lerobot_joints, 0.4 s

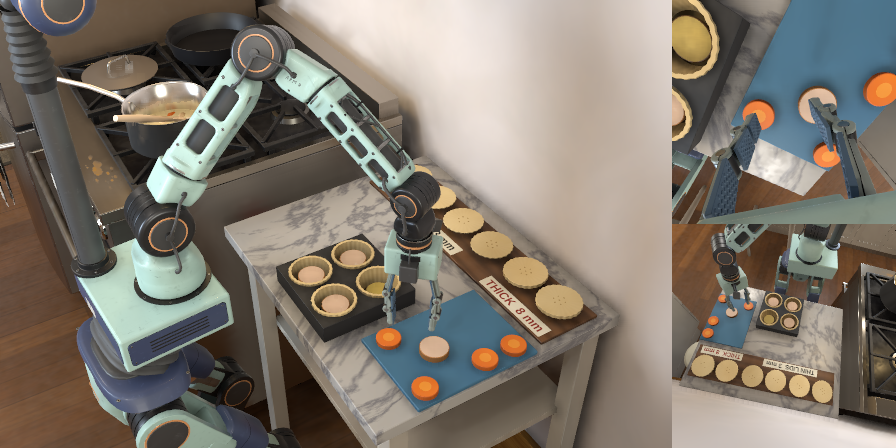R joints 6 35 -46 109 32 50 72, 377 -307 881, 0 0 -100, 65 -76 0, 66. Torso joints 308. Base. Camera -293 -1140 1941, 41 67 -62, 83 -55 -4
{"j1.pos": 5.6, "j2.pos": 35.3, "j3.pos": -45.9, "j4.pos": 108.5, "j5.pos": 32.3, "j6.pos": 50.2, "j7.pos": 71.6, "grip.pos": 48, "t1.pos": 307.7, "forward.pos": 0.0, "left.pos": 0.0, "turn_left.pos": 0.0}

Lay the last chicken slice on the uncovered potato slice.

{"j1.pos": 11.8, "j2.pos": 41.5, "j3.pos": -43.3, "j4.pos": 99.8, "j5.pos": 34.7, "j6.pos": 52.3, "j7.pos": 69.7, "grip.pos": 48, "t1.pos": 307.7, "forward.pos": 0.0, "left.pos": -0.1, "turn_left.pos": 0.0}
